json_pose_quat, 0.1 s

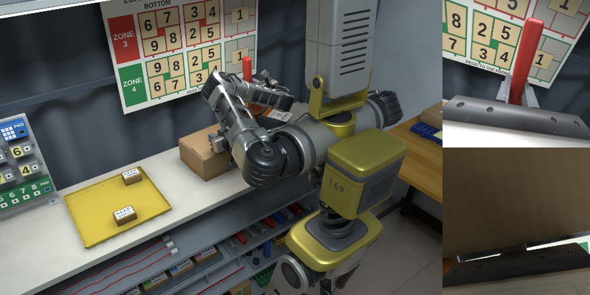R 530 77 118, 95 4 -30, -4 100 0, 0. L 543 -95 296, 100 3 0, 3 -100 7, 22. Base. Camera -459 653 890, 69 -43 -59, -55 -84 -3
{"right": {"position": [0.530, 0.077, 0.118], "rotation": [0.591, -0.015, 0.806, 0.013], "gripper": 0.000}, "left": {"position": [0.543, -0.095, 0.296], "rotation": [0.016, 0.708, 0.037, 0.705], "gripper": 0.022}, "base": [0.000, 0.000, 0.000]}

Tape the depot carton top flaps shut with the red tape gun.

{"right": {"position": [0.531, 0.076, 0.113], "rotation": [0.586, -0.015, 0.810, 0.010]}, "left": {"position": [0.545, -0.085, 0.313], "rotation": [0.024, 0.706, 0.045, 0.706], "gripper": 0.000}}
